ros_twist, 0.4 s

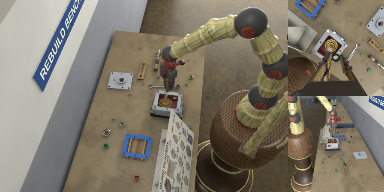R 498 74 223, 1 -1 -100, 90 -44 1, 28. Base. Camera 112 830 1465, 32 -43 -85, -84 -55 -4

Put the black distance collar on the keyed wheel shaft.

twist: {linear: {x: -0.025, y: 0.071, z: -0.037}, angular: {x: -0.01, y: 0.01, z: 0.05}}
gripper: {position: 0.000}
cmd_vel: {linear: {x: 0.000, y: 0.000}, angular: {z: 0.000}}
